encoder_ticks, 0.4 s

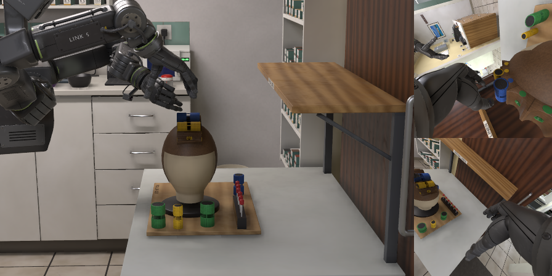R joints 43 122 -26 100 132 -69 -4, 359 -475 410, -1 20 -98, 100 5 0, 81, tips 13 -10 103, 18 89 104, 3 90 105, -11 90 102, -24 88 86. L joints 103 16 -91 118 41 -51 -4, 460 -150 318, 88 -18 -44, 25 96 10, 21, tips 13 -16 104, 13 -62 106, 6 -36 62, -8 -34 56, -18 -34 49. Torso joints 694. Camera 17 -1945 661, 27 93 -23, 96 -28 0
2534,3431,1753,3187,3546,1261,2002,81,13,-10,103,18,89,104,3,90,105,-11,90,102,-24,88,86,3223,2226,1008,3391,2511,1466,2005,21,13,-16,104,13,-62,106,6,-36,62,-8,-34,56,-18,-34,49,694

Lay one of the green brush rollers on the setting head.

2631,3104,1538,3048,3577,1242,1895,81,13,-10,103,18,89,104,3,90,105,-11,90,102,-24,88,86,3223,2229,1008,3393,2511,1466,2005,21,13,-16,104,13,-62,106,6,-36,62,-8,-34,56,-18,-34,49,694
